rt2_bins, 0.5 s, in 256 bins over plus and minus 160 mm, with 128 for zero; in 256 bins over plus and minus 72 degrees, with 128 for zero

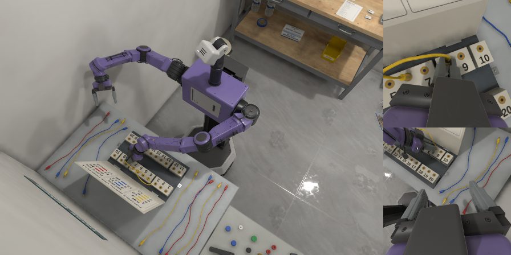R 444 -469 1116, 48 49 -73, 72 -69 1, 94. L 611 -209 909, 57 -31 -76, -48 -88 0, 11. Base. Camera 829 405 2477, -36 -25 -90, -59 81 1

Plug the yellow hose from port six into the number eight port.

0 128 128 128 128 128 128 0 128 128 134 127 126 128 189 128 128 128
